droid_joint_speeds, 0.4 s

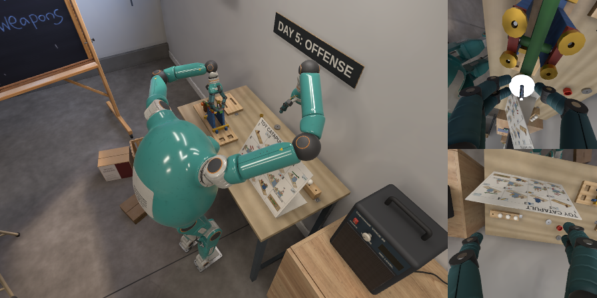R joints 128 71 -78 86 118 -110 -42, 453 -239 429, 0 0 -100, 0 100 0, 126, tips 0 -75 146, 12 74 147, -12 74 147. L joints 60 77 -33 106 -69 90 44, 417 252 193, -12 -42 -90, 99 -1 -12, 36, tips 0 28 145, 12 -25 147, -12 -26 147. Torso joints 464. Base. Camera -331 -712 1204, 42 52 -75, 77 -63 -1

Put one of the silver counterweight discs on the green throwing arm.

[0.00, 0.00, 0.00, 0.00, 0.00, 0.00, 0.00, 0.00, 0.000, 0.000, 0.000, 0.000, 0.000, 0.000, 0.000, 0.000, 0.000, 0.07, 0.05, 0.04, -0.09, 0.08, 0.11, -0.01, 0.67, 0.000, 0.006, 0.000, 0.000, -0.008, 0.000, 0.000, -0.008, 0.000, 0.000, 0.000, 0.000, 0.000]
